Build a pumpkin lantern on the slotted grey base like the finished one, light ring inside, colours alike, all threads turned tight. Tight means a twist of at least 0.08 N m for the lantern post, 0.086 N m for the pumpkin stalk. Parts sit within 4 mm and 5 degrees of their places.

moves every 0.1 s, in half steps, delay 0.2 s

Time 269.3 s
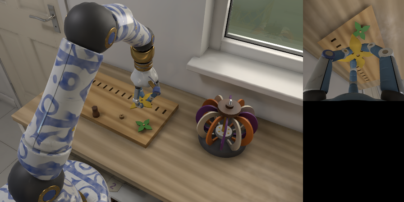C543 R492666438500600500400500509027t500490645i524513646m476513645e471560372

R615462469498544501500
R614462467500544500500t500504498i492495497m506497498
R614464467499544498500
R615462466499546498500t500503499i493496498m505498499
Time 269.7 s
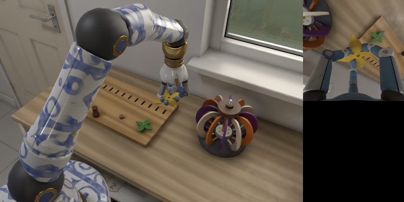C543 R517658432499600500409499540028t500489645i524513646m476513645e478562369

R614462467500544500500
R610462469500542500500t500505498i491495497m507497498
R604466470500540500500t500506497i489495496m508496497
R587476477499534498500i489494496m509496497
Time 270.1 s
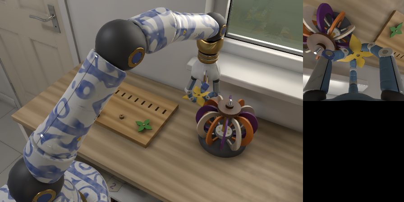C543 R540650425498600500426499567028t500489645i524513646m476513645e486568368

R564488481499526498500
R540506489500516500500
R523522495502508499500t500504498i491495497m507497498
R511520498t500503499i493496498m505498499
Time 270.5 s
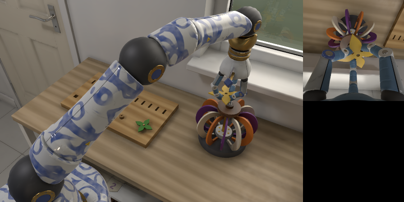C543 R557645420498600500443499582027t500490645i523513646m476513645e495578370

hold
Ri493496497m505498498
R500500500
hold
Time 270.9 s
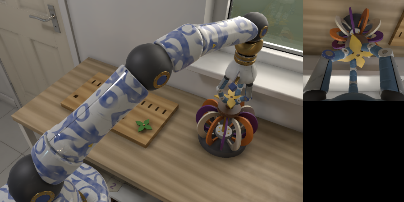C543 R562648419498600500448499586028t500489645i524513646m476513646e497581371

hold
R500502500504500502500
R500504500509500504500
R501506497512500504500
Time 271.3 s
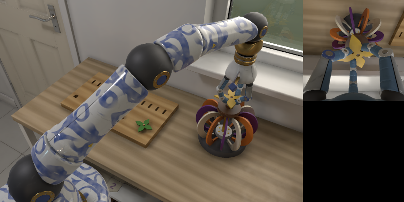C543 R562648419498600500448499585028t500489645i524513646m475513645e497581371

R500506500512500504500
R500504500
hold
hold
